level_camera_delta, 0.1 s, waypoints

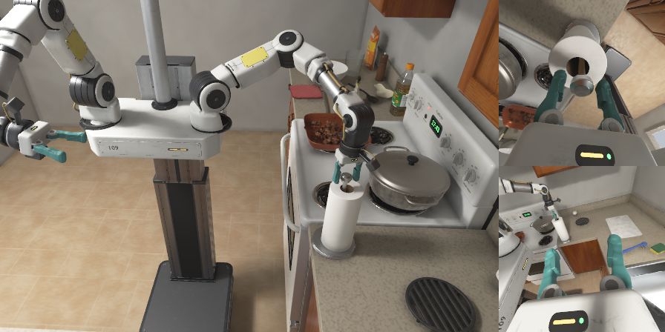R -380 422 651, 97 19 -12, -11 -8 -99, 72. L 282 643 830, 0 100 0, -98 0 -20, 45. Camera 1838, 0 59 81, 100 0 0

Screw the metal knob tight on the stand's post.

R500500500500500500500 L501500500500446500500
